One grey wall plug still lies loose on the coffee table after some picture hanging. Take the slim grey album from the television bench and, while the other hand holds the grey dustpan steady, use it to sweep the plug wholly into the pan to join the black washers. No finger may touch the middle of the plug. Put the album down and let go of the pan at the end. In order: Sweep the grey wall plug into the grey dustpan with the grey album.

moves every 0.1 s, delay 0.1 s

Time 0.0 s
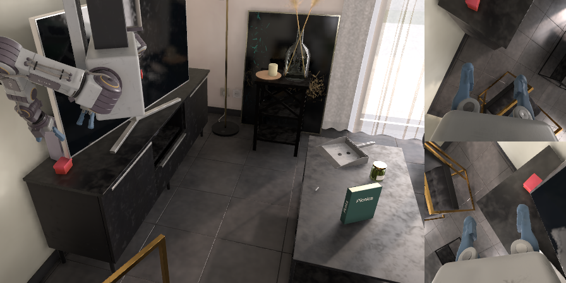C531 R355695598475584452420511559072e408622660 L350672532505592540600495499072e365574474

hold
B500500498
B500501493
B501502486
B501503479
B502503472
B502504464
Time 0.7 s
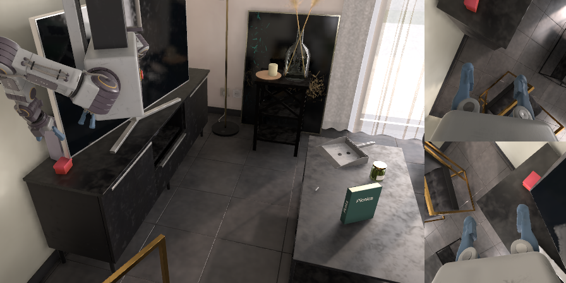C531 R358695600473584453423511563072e415622660 L349672534506592539600495495072e361574476

B503505457
B503506451
B503507446
B504507440
B504508435
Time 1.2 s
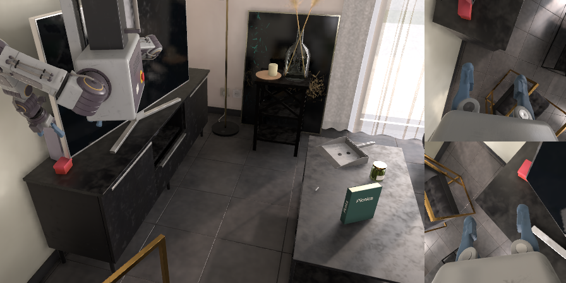C531 R366695606465584458435511575072e434622654 L347672542513592538597495478072e348574484

B505508430
B505509425
B505509421
B505510418
B505510416
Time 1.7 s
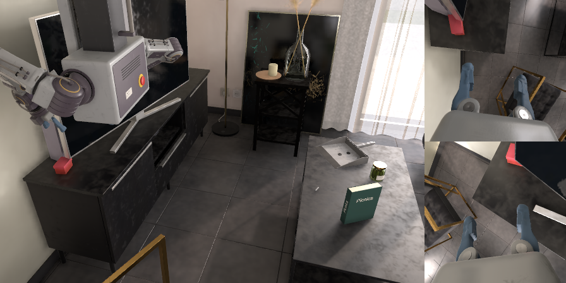C531 R382695612456584468457511590072e461622640 L347672555522592533588495453072e332574499

B505510414
B506510412
B506510411
B506510411
B506510412
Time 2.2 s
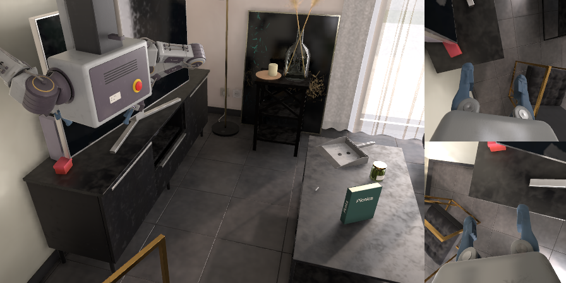C531 R402695613448584484487511599072e486622616 L351672570531592524569495428072e319574522

B506511412
B505511413
B505510416
B505509419
B505509422
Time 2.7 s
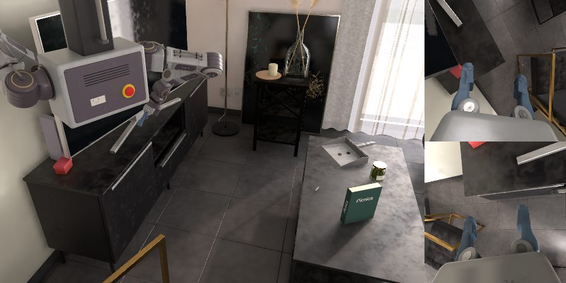C531 R421695608446584500517511598072e501622586 L359672583537592514544495410072e314574547

B505509425
B505508429
B504508434
B504507440
B503507446
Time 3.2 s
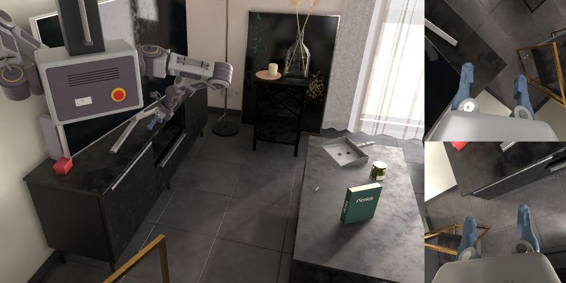C531 R435695600447584514542511590072e507622559 L369672592540592504520495402072e316574567

B503506452
B502505458
B502504464
B502503471
B502503478
